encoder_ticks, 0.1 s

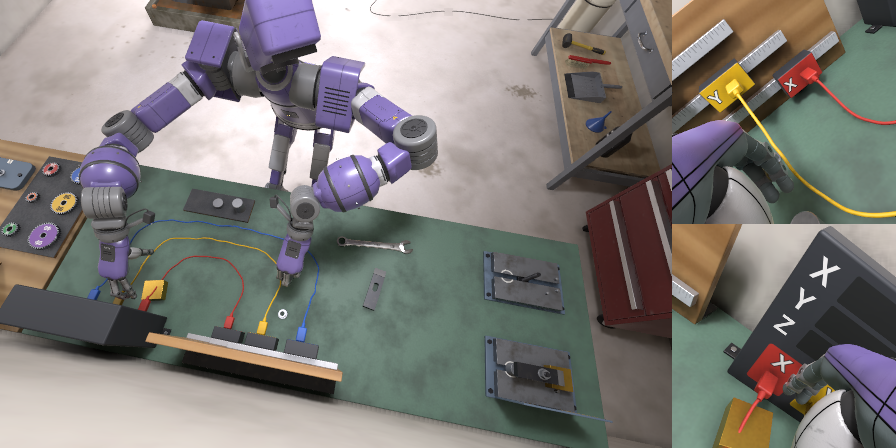R joints 111 37 -59 77 -125 78 -150, 689 -208 82, 0 0 -100, 100 5 0, 96, tips 15 -12 123, 23 106 124, 6 106 125, -10 40 66. L joints -27 133 57 112 69 -55 69, 572 164 58, 0 0 -100, -100 7 0, 48, tips 15 -15 124, 23 -78 125, 6 -79 125, -10 -40 66. Torso joints 323. Base. Camera 775 308 878, -40 -6 -91, -23 97 4
3311,2471,1372,2927,630,2934,347,96,15,-12,123,23,106,124,6,106,125,-10,40,66,1739,3563,2696,3319,2833,1423,2838,48,15,-15,124,23,-78,125,6,-79,125,-10,-40,66,323,0,0,2048

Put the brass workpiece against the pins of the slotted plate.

3311,2471,1372,2927,630,2934,347,96,15,-12,123,23,106,124,5,106,125,-10,40,67,1731,3561,2699,3319,2825,1423,2840,49,15,-15,124,23,-78,125,6,-79,125,-10,-40,66,324,0,0,2048
